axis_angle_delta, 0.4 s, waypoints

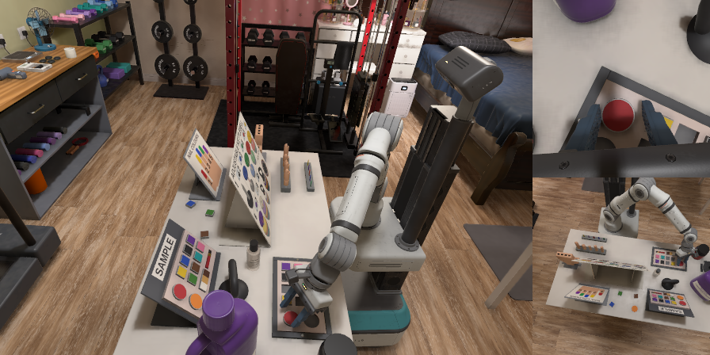R 425 516 835, 40 12 -91, 43 -90 7, 47. Camera 553 981 1607, -7 -80 -59, -100 5 5

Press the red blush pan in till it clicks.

position: 1.2 -2.3 -0.5
